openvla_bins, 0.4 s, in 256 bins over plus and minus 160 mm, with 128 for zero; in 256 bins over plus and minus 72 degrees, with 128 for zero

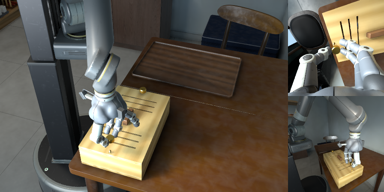R -110 131 1039, 0 76 65, 60 -52 60, 24, tips 0 -25 176, 30 18 177, 0 22 178, -30 100 174. Base. Camera 936, 1 -77 -64

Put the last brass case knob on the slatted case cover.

124 131 124 128 123 124 14 128 131 127 128 125 127 128 125 127 128 123 130 128 128 128
